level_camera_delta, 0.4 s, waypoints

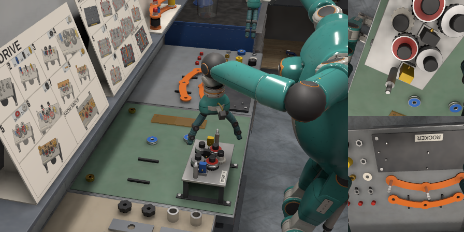R 313 666 1793, 0 100 0, -22 0 -98, 126, tips 0 -75 146, 12 74 147, -12 74 147. L 122 776 1170, 5 100 0, -98 5 -19, 126, tips 0 76 146, 12 -73 147, -12 -73 147. Base. Camera 919, 0 52 86, 100 0 0

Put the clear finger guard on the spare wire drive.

R500500500 L491488526500493501475t500484500i500518499m500516499 B500500500
